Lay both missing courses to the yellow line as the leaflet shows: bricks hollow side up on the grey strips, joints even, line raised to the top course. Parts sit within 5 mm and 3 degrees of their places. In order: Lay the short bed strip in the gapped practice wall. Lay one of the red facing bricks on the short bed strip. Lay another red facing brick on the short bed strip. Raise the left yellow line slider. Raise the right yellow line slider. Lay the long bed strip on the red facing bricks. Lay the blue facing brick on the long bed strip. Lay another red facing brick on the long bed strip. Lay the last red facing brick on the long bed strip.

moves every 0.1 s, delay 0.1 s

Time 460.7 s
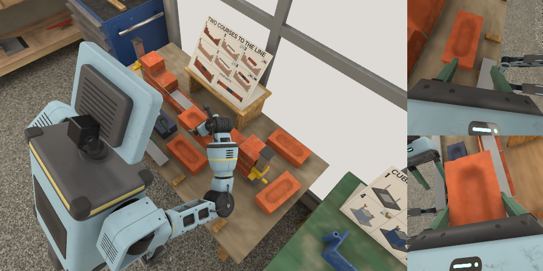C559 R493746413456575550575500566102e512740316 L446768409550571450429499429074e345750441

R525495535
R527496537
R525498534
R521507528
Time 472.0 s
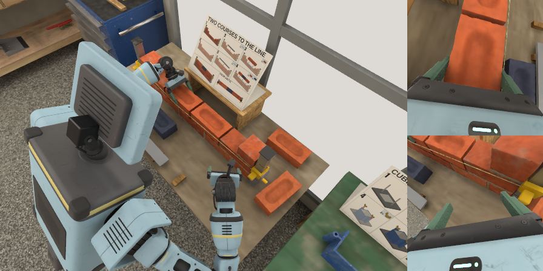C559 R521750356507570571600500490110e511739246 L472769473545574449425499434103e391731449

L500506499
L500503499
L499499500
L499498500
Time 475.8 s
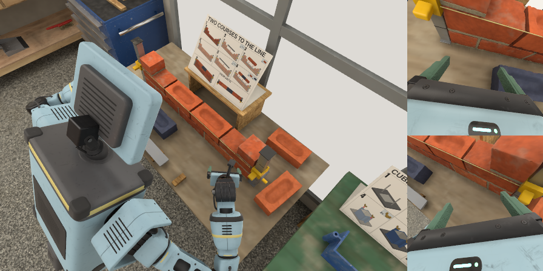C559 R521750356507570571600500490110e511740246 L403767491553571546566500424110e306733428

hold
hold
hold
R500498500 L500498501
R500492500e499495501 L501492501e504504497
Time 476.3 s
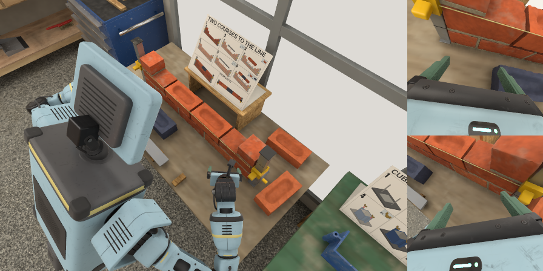C559 R521750356507570571600500490110e511740246 L403768491553571546566499424110e306733428

R501482500501500499500e497487501 L501482501501499500500e506504494
R501474500e498479500 L501474500501499499500e507497494
R500471500e499476502 L501471499e506491496
R500472500e499475501 L501473500e505487497
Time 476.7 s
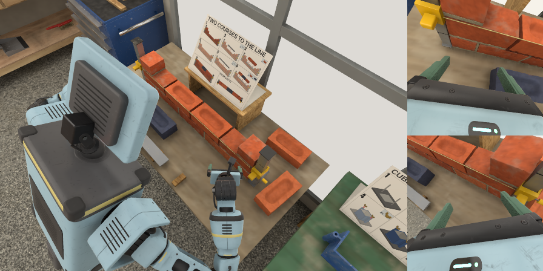C559 R521741356508570571600499490110e510732246 L403759491554570547566500425110e309732426

R500477500e497476500 L501477500e504485497
R500479500e496477499 L500479500500500500500e503484497
R500480500e495477499 L500480500e503484497
R500485500e494478498 L500485499e503485496
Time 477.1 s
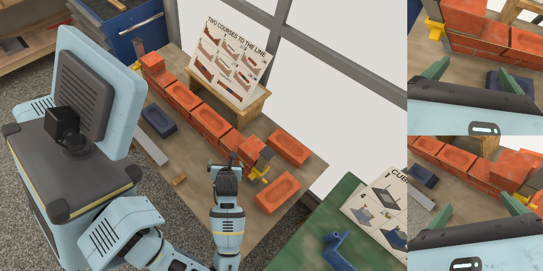C559 R521730356508570571600499490110e509721246 L403748491554570547566500425110e310726425

Re492482497 L499492499499500501500e503487495
R499502500499500501500 L499502499e502494496
R499504499 L499505499499500501500e501500498
hold
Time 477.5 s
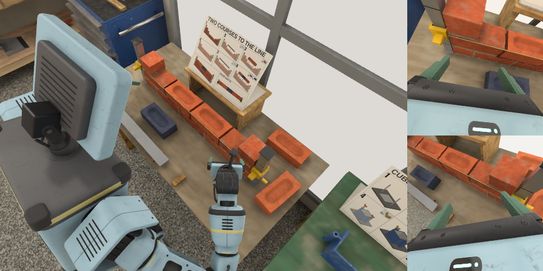C559 R521728356507570571600500490110e506717246 L403746491553571546566500425110e311723423

hold
hold
hold
B501504500
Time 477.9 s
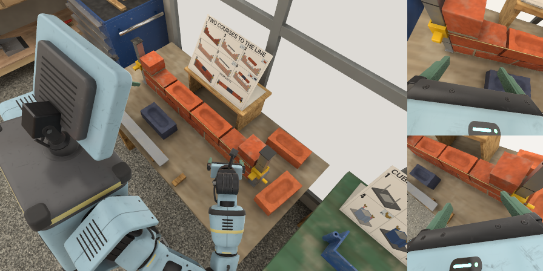C559 R521728356507570571600500490110e506717246 L403746491553571546566500425110e311723423

B504511500
B507518500
B509524500
B511528499
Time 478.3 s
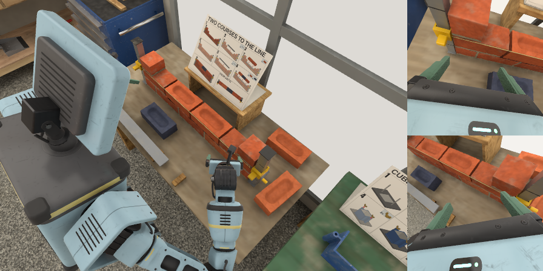C559 R519728361507570571600500490110e505717250 L401746496553571546566500425110e310723427

B512531499
B513534500
B513535500
L500500501 B513534499
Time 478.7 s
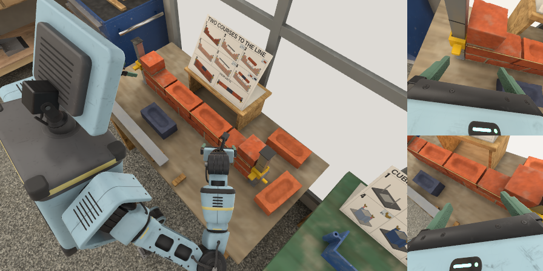C559 R514728375507570571600500490110e500717263 L396746510553571546566500425110e305723440

B513532499
B511529500
B509524500
B507519500
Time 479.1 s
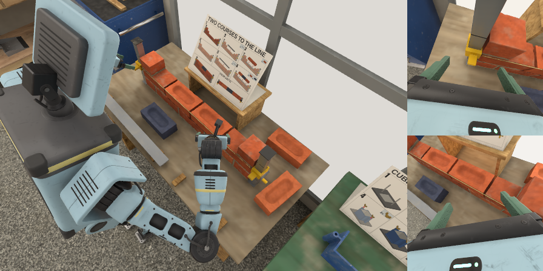C559 R509728388507570571599500490110e495717277 L391746524553571546566500425110e300723455

B505513500
R501500499 B503506500
hold
hold
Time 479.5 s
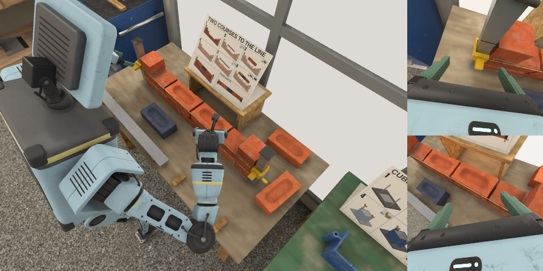C559 R507728393508570571599499490110e492717283 L390746528553571546566499425110e298723461

hold
hold
hold
hold
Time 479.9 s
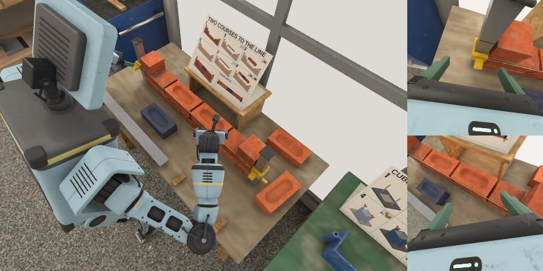C559 R507728393508570571599500490110e493717282 L390746528553571546566500425110e298723461

hold
R505505495500502500500 L499502492500500500460
R512511489500504500489 L497505485500500500460
R520518481500508500500 L496506482500501500460
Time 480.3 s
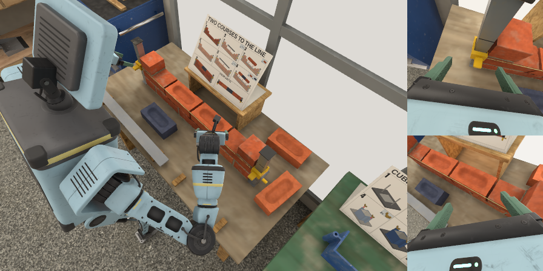C559 R510730391509570570599500487100e491716280 L389747525553571546566500425086e297724459

R527522474500512500477 L497505483500501500466
R527522471500515500500 L499503489
R525519472500517500473
R522515473500517500500 L500500500
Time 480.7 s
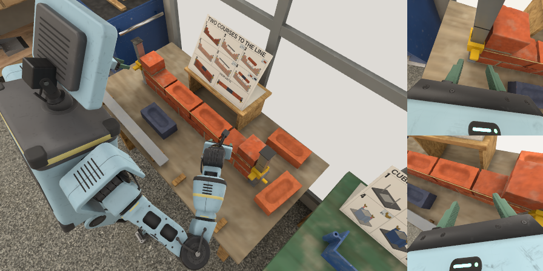C559 R521739379524570567594500467063e486713269 L388748520553571546565500424052e295725455

R521513473500517500489
R521511472500517500500
R521510471500517500500
R524508466500517500500
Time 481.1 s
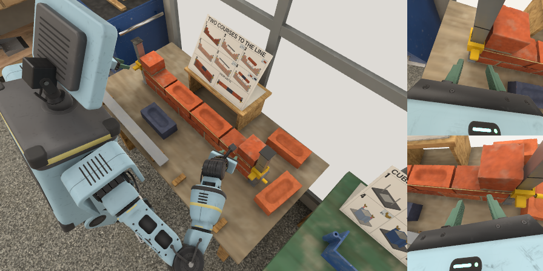C559 R529744367539570560583501444052e482711262 L388749520553571546565500424052e295725455

R526508461499516500500
R527507458499514500500
R527506460500512500500
R521505469500509500500
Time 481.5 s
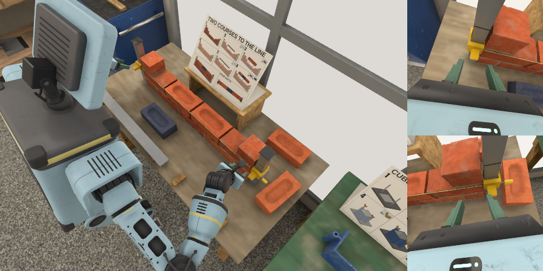C559 R540747349551570550570501428052e476707254 L388748520553571546565500424052e295725455

R514504479500506500500
R507501489
hold
hold
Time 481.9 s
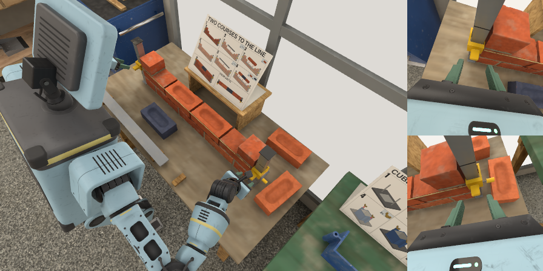C559 R544748343553570547566501425052e473707252 L388749520553571546565500424052e295725455

hold
hold
R504506504 L504506503
R508512508500500500496 L508512507500500500497
R514520513 L514520512
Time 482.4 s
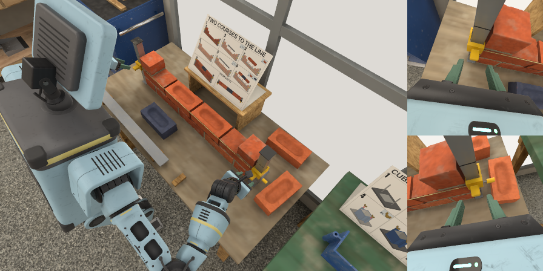C559 R545749345553570547566501425052e474708253 L389750521553571546565500424052e295725456

R517526516500500500496 L518526516500500500497
R516526516 L517526515
R513521513 L514521512
R510517510 L510517509
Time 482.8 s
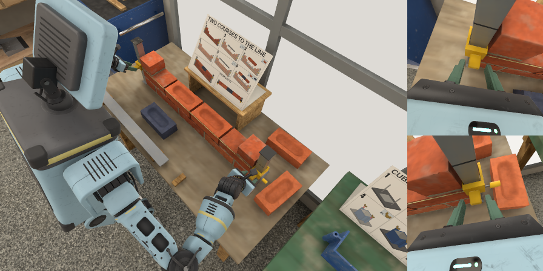C559 R553761351553570547566501425045e478717263 L397761528553571546565500424046e305730459

R508513507 L508513507
R504507504 L504507504
hold
hold
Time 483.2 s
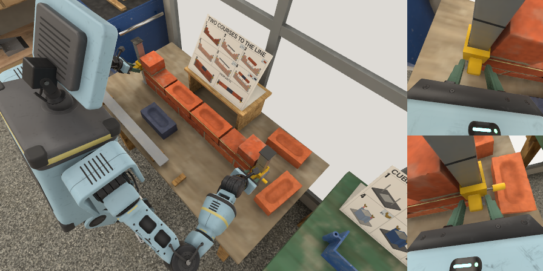C559 R555764353553570547566501425045e479720266 L399765530553571546566500424046e308732459

R500500499500500500469 L500499500500500500469
R500500500
hold
hold
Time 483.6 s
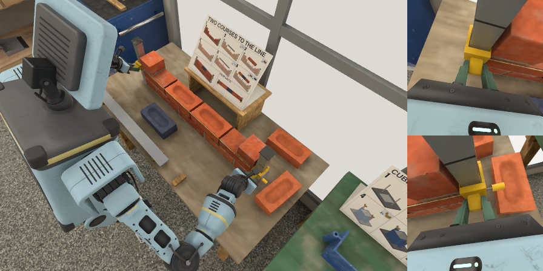C559 R555764353553570547566501425027e479720266 L398765530553571546566500425028e308732459

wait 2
R499492501 L501493499
R499484501500500500500 L501485499
R499475500 L501475499
R499472500 L501471499
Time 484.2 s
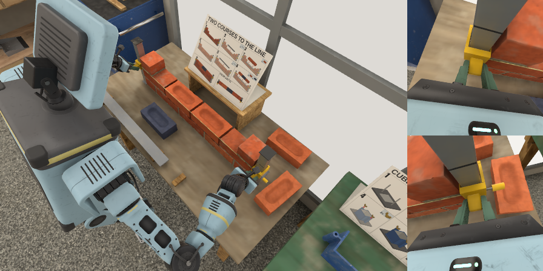C559 R555759353553570547566500425028e480718265 L399760530553571546566500425028e307730461

R499471500 L501470499
R499471500 L501470499
R499472500 L501473499
R499477500 L501478499
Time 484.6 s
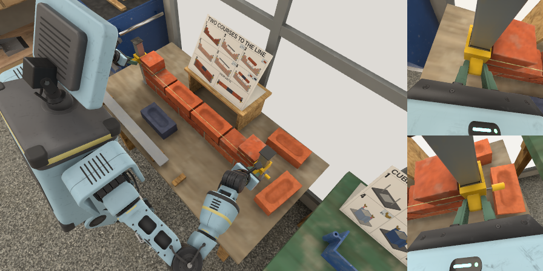C559 R555748353553571547566500424028e482712263 L399749530553571546566500425028e306726464

R499486500 L501486499
hold
hold
hold
R499500500500500500522 L501496499500500499522
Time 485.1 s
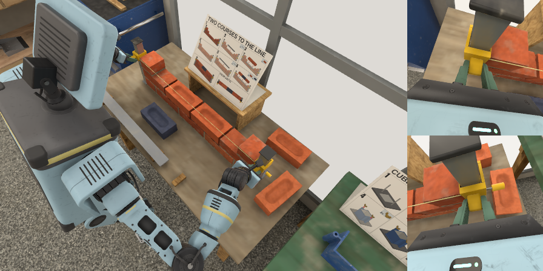C559 R555745353553571547566500424028e483711263 L399747530553572546566500425028e306725465

hold
R499500499500500500500
R500502499
hold
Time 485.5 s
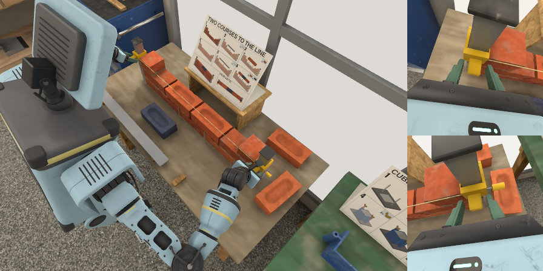C559 R554745353553570547566500425050e483711263 L399746530553571546566500425050e306725465

hold
R498497498 L497496498
R494492494e499487490 L491489493
R488485488e496479483 L486483486500502500500
R482479484 L482478478500504500500
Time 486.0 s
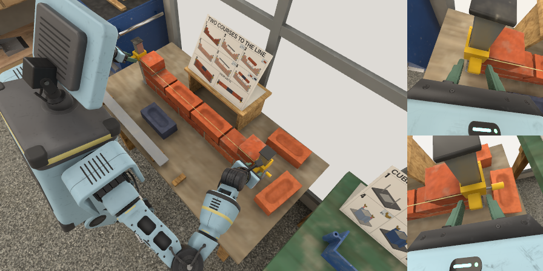C559 R554743352553570547566500424050e483709261 L397744528553571546566499425050e304724464

R481490483 L486485469500510500503
R484515483 L496501459500519501500
R492536486 L504514453500525501511
R503544491 L506517451500528500500
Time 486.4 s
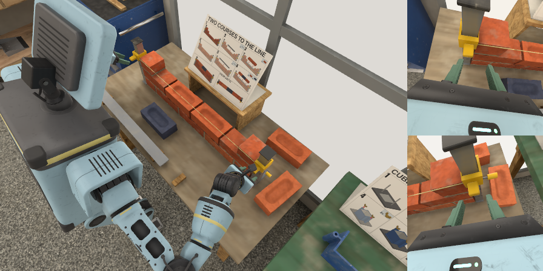C559 R546741345553570547566500425050e477705253 L392739515560571537553500415053e294720459

R512544497 L505517450500529499511e487500485
R517542503 L504517450500529499500e490500488
R516535506 L504518449500529500506e493499492
R512524507 L504517450500529500500e496497497
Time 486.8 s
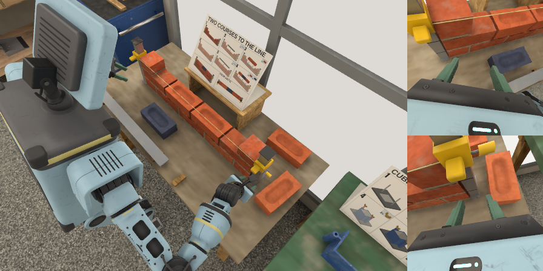C559 R550760343553570547566500425050e474714256 L394746494570571509514500401073e288720453

R507515505 L503517449499529500500e498497500
R503506502 L502517449499529500500e501498503
L501517449500529500500e504499505
L501517449500529500500e507501508
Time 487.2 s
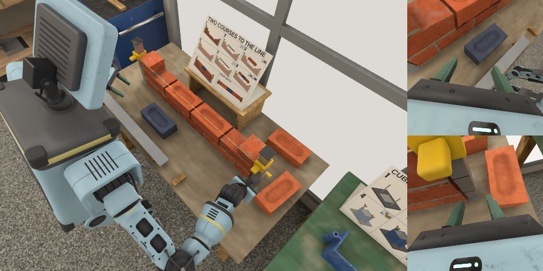C559 R553767345553570547566500425050e475718261 L395754469566571475466499406079e288719453

L501517451500528500500e510503510
L500516455500527500500e513506510
L500512464500522500500
L500508474500515500500
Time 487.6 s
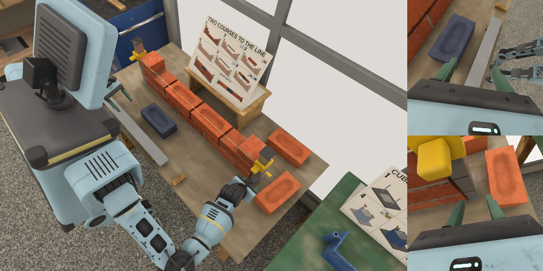C559 R553767345553570547566500425050e475718261 L394761451553571454435500424079e291720456

L499505485500509500500
hold
R500500500
L500500500
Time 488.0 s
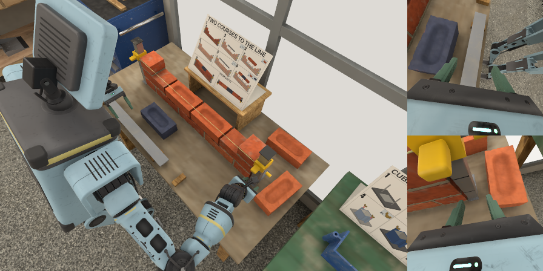C559 R553767345553570547566500425050e475718261 L394763444546571446424500435079e294722457

hold
L500505500
L500515501
L499528502
